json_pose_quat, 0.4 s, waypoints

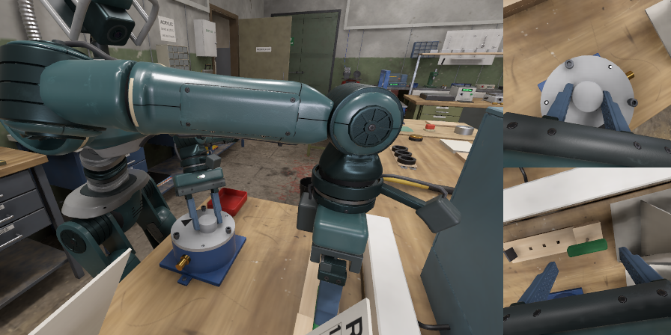R 599 -392 187, 1 -1 -100, -20 -98 1, 96. L 360 -190 100, 27 -37 -89, -79 -61 1, 44. Base. Camera 534 -627 443, -14 90 -40, 99 16 0
{"right": {"position": [0.599, -0.392, 0.187], "rotation": [0.004, 0.995, -0.100, 0.004], "gripper": 0.096}, "left": {"position": [0.360, -0.190, 0.100], "rotation": [0.110, 0.872, -0.430, 0.209], "gripper": 0.044}, "base": [0.000, 0.000, 0.000]}

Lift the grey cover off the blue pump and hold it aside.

{"left": {"position": [0.360, -0.190, 0.107], "rotation": [0.109, 0.872, -0.430, 0.209], "gripper": 0.033}}
